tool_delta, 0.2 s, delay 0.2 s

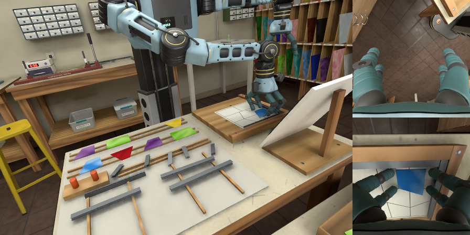R 292 339 668, 2 100 -5, 41 -6 -91, 55, tips 19 -35 118, 19 36 119, -19 36 119, -19 -35 118. L 430 171 887, 0 100 0, -93 0 36, 112, tips 19 66 131, 19 -66 131, -19 -66 131, -19 66 131. Base. Camera 1211, -6 43 90, 99 13 0

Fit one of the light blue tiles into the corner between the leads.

R499515495485500500502t500498501i500500500m500499500r500499501 L500500500500500500500 B500500500
